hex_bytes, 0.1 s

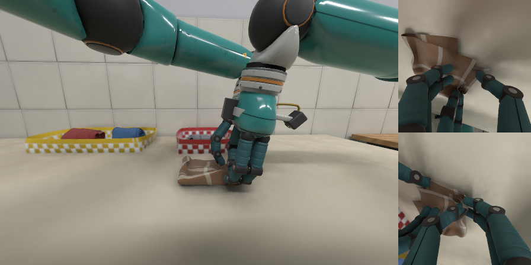R 65 127 226, -16 98 13, 4 14 -99, 0, tips 0 -7 146, 12 5 147, -12 6 148. L 79 132 299, -22 94 -26, 97 24 5, 39, tips 0 29 145, 12 -28 147, -12 -27 147. Base. Head -3 12. Camera 936, 0 21 98, 100 0 0

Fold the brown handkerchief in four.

7EF8207FD800800800FEE800800800800800800800800800800800800800800800AB6800800800800800800800800800800800800800800
